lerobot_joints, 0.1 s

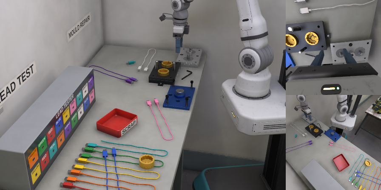R joints 52 15 120 0 45 -32, 320 -336 97, -1 0 -100, -35 -94 0, 64. Torso joints 427. Camera 700 1520 881, -9 -87 -49, -99 11 -1
{"j1.pos": 52.1, "j2.pos": 14.6, "j3.pos": 120.3, "j4.pos": -0.3, "j5.pos": 45.2, "j6.pos": -31.6, "grip.pos": 58, "t1.pos": 426.8}

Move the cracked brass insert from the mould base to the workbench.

{"j1.pos": 48.7, "j2.pos": 14.4, "j3.pos": 120.7, "j4.pos": 0.2, "j5.pos": 44.8, "j6.pos": -56.1, "grip.pos": 58, "t1.pos": 426.8}
